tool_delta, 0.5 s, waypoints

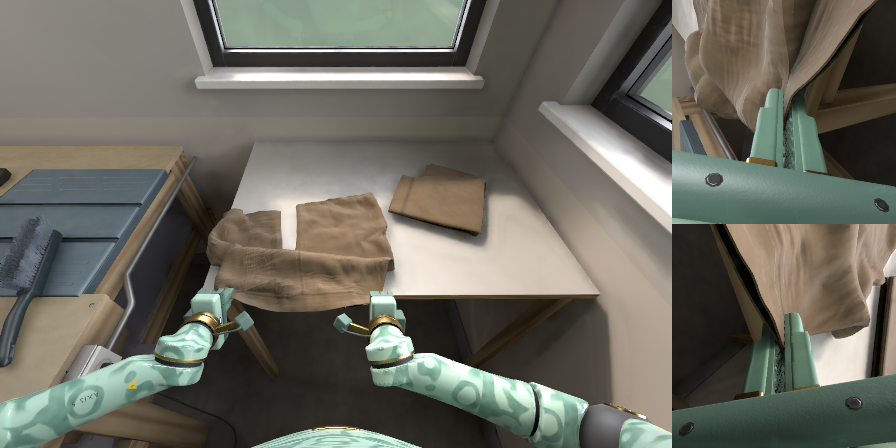R 94 605 307, 1 57 82, -1 -82 57, 4. L -252 590 307, 0 56 83, -1 83 -56, 4. Base. Head 0 48. Camera 616, 0 74 67, 100 0 0

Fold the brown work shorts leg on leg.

R500568490500500500502 L500432493499501501496 B500500500 E500500
